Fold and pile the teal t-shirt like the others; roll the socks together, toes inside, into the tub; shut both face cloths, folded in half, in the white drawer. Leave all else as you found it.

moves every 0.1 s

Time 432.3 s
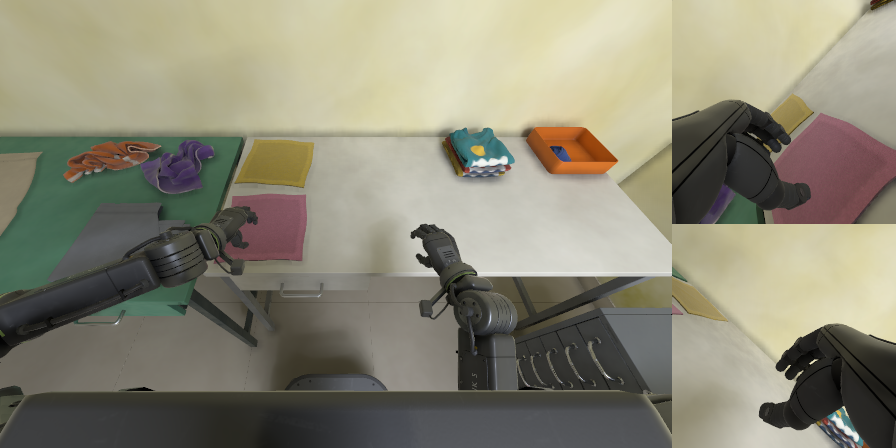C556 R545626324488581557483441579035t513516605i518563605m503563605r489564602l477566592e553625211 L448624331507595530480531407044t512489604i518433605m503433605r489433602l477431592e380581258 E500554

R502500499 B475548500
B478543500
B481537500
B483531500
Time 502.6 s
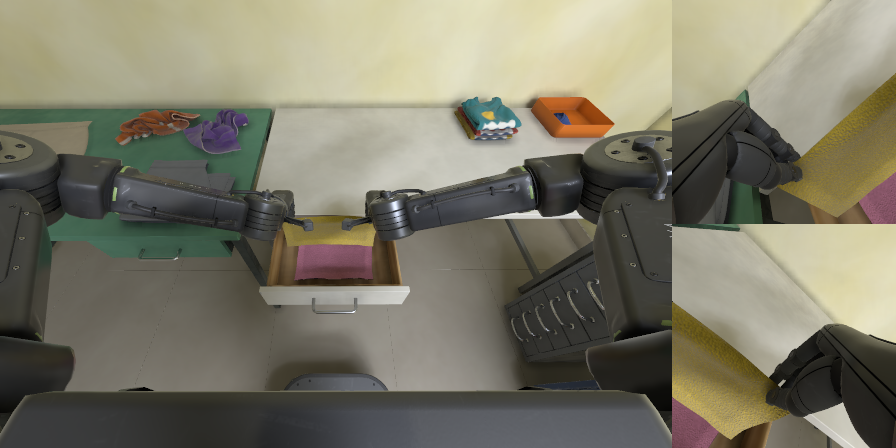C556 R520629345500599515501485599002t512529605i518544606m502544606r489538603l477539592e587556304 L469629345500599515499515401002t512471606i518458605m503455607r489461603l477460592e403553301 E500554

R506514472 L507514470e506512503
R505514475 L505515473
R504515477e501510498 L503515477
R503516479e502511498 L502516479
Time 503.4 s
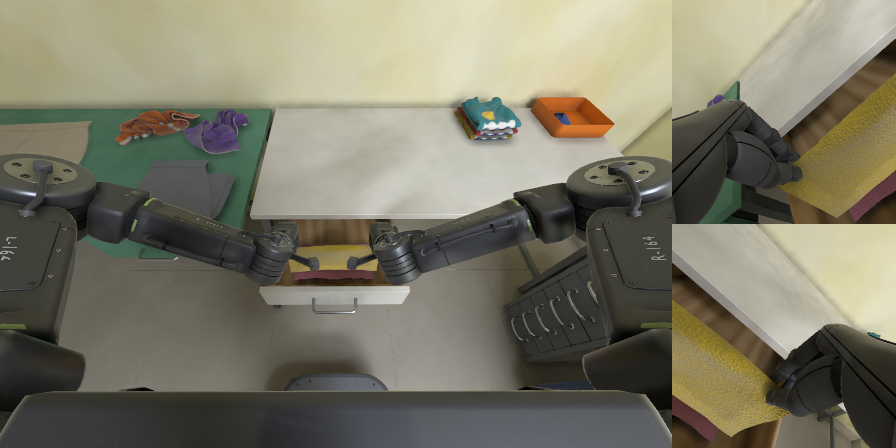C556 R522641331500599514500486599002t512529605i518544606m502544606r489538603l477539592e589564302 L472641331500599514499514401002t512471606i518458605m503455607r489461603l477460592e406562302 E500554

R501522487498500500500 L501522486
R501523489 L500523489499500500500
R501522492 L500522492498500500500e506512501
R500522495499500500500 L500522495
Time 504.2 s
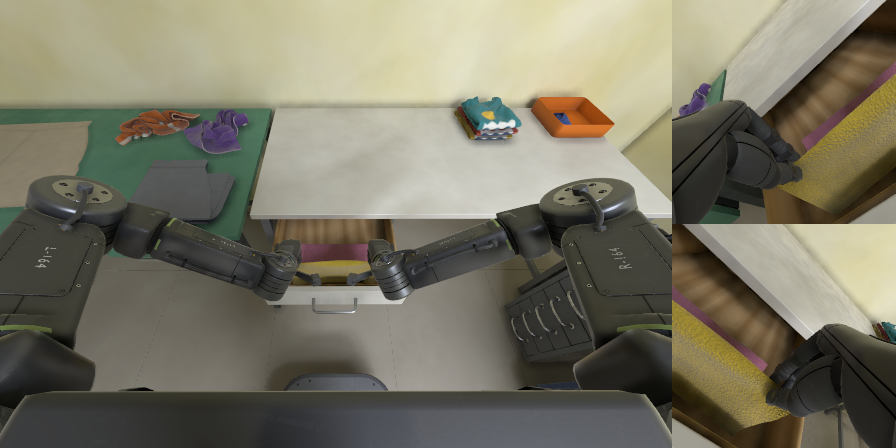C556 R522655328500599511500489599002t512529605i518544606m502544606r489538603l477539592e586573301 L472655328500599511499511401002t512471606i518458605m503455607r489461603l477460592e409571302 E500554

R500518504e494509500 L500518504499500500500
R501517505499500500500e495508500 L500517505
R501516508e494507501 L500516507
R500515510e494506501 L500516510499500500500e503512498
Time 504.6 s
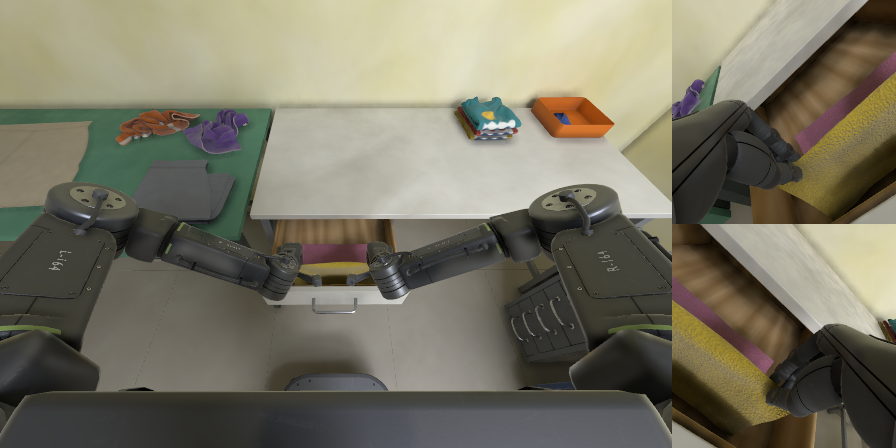C556 R522661330500600510500490600002t512529605i518544606m502544606r489538603l477539592e584576301 L472661330500599510499510401002t512471606i518458605m503455607r489461603l477460592e411574302 E500554

R500514512e493506501 L500514513e501514495
R500513514 L500514515
R500513516 L499513516
R500513517499500500500e495510499 L500513516
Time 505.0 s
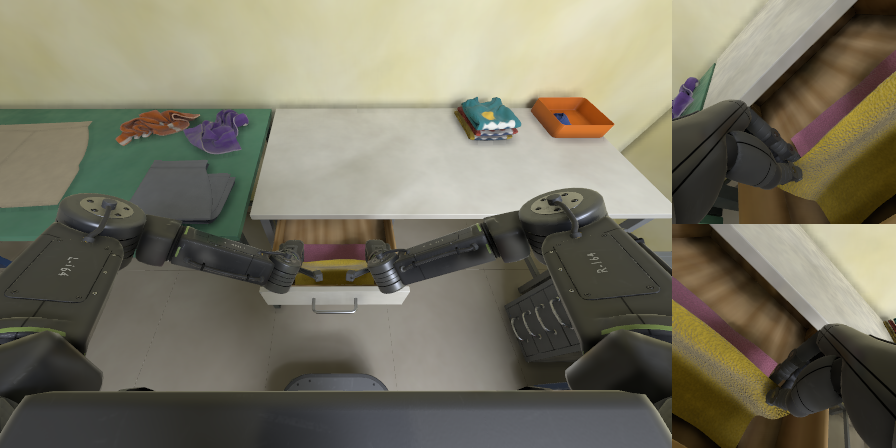C556 R522666335500600510500490600002t512529605i518544606m502544606r489538603l477539592e582578301 L472666335500600509499509400002t512471606i518458605m503455607r489461603l477460592e412579300 E500554

R500512516e498513496 L500512516500500500500
R500512516 L500512516
R501511515 L500511516499500500500
R501511515 L500511515
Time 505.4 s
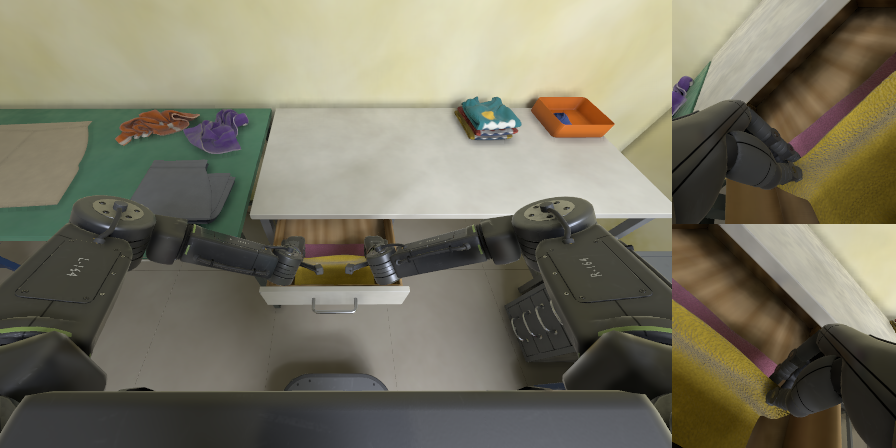C556 R522670341500600508500492600002t512529605i518544606m502544606r489538603l477539592e581581301 L472670341500600508499508400002t512471606i518458605m503455607r489461603l477460592e414581301 E500554

R500511515 L499511515
R500511515499500501500 L499511515
R500510515 L500510515
R500509515 L500509515499500500500
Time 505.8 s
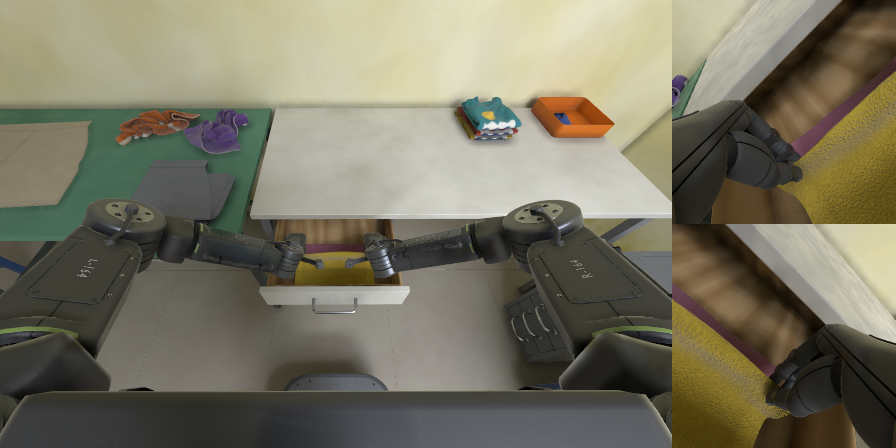C556 R522674345500600508500492600002t512529605i518544606m502544606r489538603l477539592e578583301 L472674345500600508499508400002t512471606i518458605m503455607r489461603l477460592e417583301 E500554

R500508515 L500508515e512503504
R500508514500500500500 L500507514e512502504
R500507513 L500506513
R500506511499500500500 L500505512
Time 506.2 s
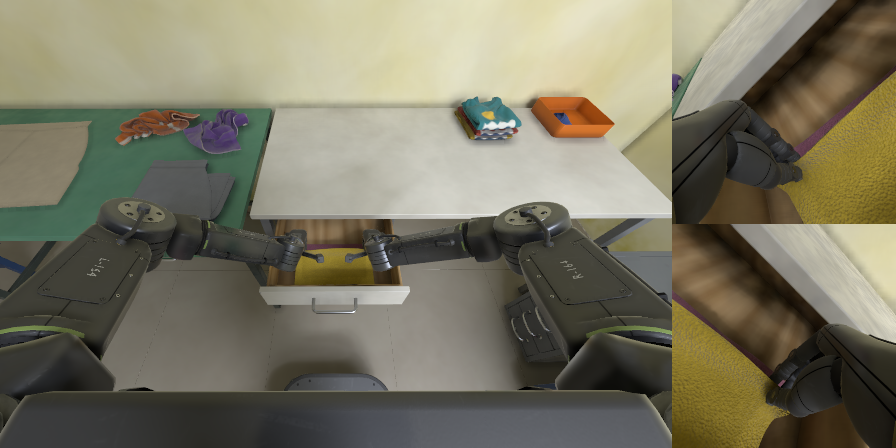C556 R522677351500600507500493600002t512529605i518544606m502544606r489538603l477539592e575585301 L472677351500600507499507400002t512471606i518458605m503455607r489461603l477460592e420583302 E500554

R500505511 L500505511499500500500
R500504510e490500503 L500504510
R501503510 L500504509
R500502509499500500500 L500503509
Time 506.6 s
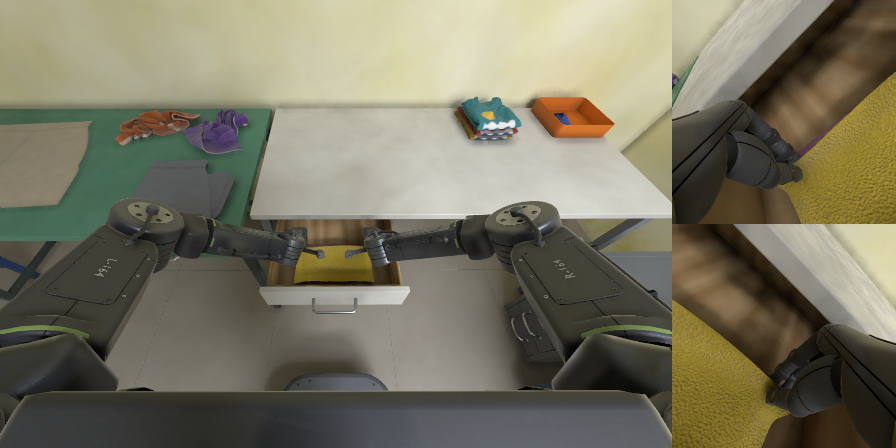C556 R522679354500600506500494600002t512529605i518544606m502544606r489538603l477539592e573586302 L472679354500600506499506400002t512471606i518458605m503455607r489461603l477460592e423584303 E500554

R500502508 L500502508
R500502507 L500501507499500500500
R500501505 L500501504
hold
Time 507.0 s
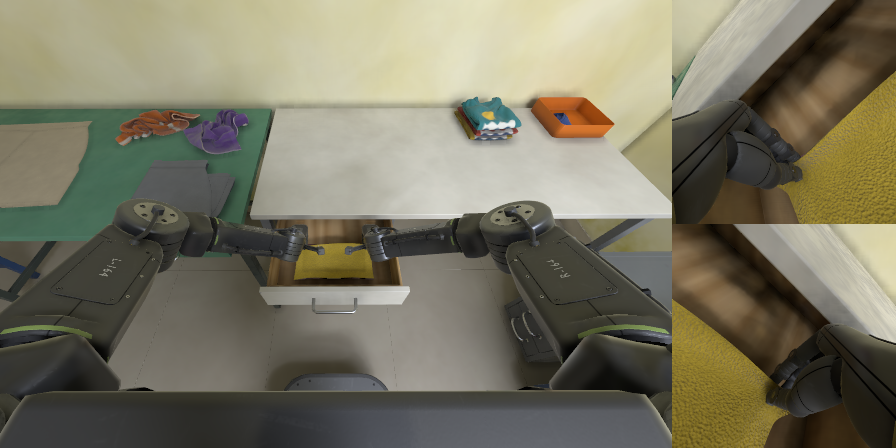C556 R522680357500600505500495600002t512529605i518544606m502544606r489538603l477539592e571586302 L472680357500600505499505400002t512471606i518458605m503455607r489461603l477460592e424585303 E500554

hold
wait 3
R500499499501500500500t502522492l500501500 L500499499502500500500
R500500498502500500500t502514495i499495498m501500499r500506501l499504501 L500500499t502484494i499504498m500502497r500495501l499496500
R500500498503500500500t501499499i500508500m501511500r499516501l498515501 L500500498503500500500t501500498i500490501m500490499r499488501l498484501
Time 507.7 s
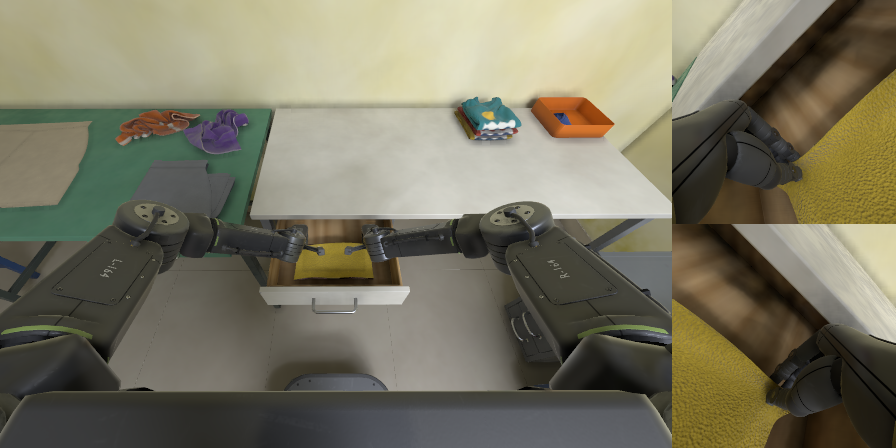C556 R522680357500600506500494600003t512529605i518544606m503545606r489541603l476542593e571586302 L472680357500600506499506400002t512470606i518457606m503454606r489458603l476459592e424585303 E500554

R500500498503500500500t500488500i500517500m501514500r499524501l499524500 L500500498503500500500t500512499i500482501m500485499r500479500l499479500
R500500498504500500500t500486500i500517500m501516500r500516499l500519500 L500500498504500500500t500515499i499481499m500487499r501481499l501480500
R500499498504500500500t500487500i500514499r501507499l501510499 L500499498504500500500m500489500l502489499
R500499498505500500500t500494500i500506500r501505499l502505499 L500499499505500500500t500506500i499494499m500495500l501494499
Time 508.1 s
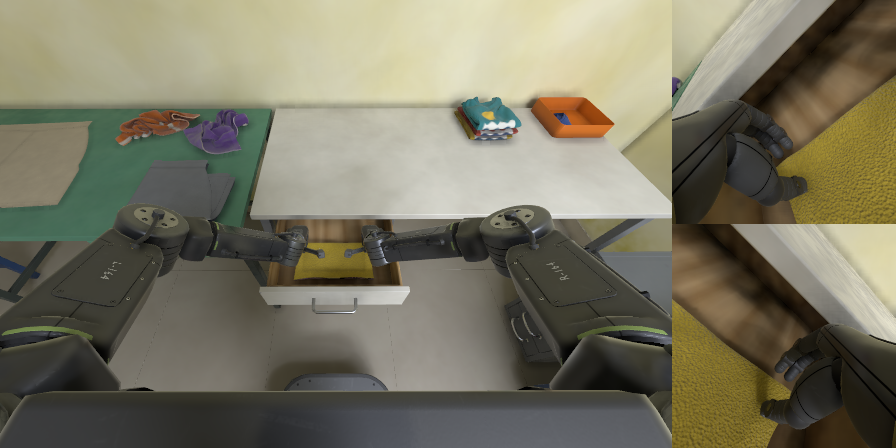C556 R522680357500599510500490599032t513517605i518562605m504562606r489559603l476562593e571587301 L472680357500599510499510401033t512484604i518438605m503439605r489438602l477437592e424587302 E500554

R500498498505500500500i500501500 L500498499505499500500
R500496498505500500500 L500496498506500500500
R501493498506500500500t500501500 L500493498506500500500
R500491498506500500500 L500491498506500500500e496498500
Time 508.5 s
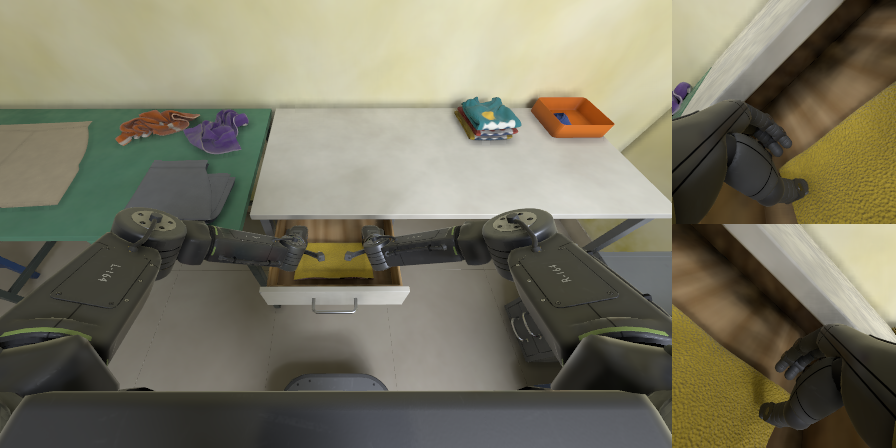C556 R522679356500599516500484599034t513516605i518562606m504563606r489563603l477565592e572588300 L472679357500599517499517401034t512484605i517437605m503438605r490437602l476435592e423588301 E500554

R500489498506500500500 L500489498505500500500e496496501
R500486497505500500500 L500486497505500500500e495494502
R500483496504500500500 L500483496504500500500
R500480494503500500500e508489503 L500480494504500500500
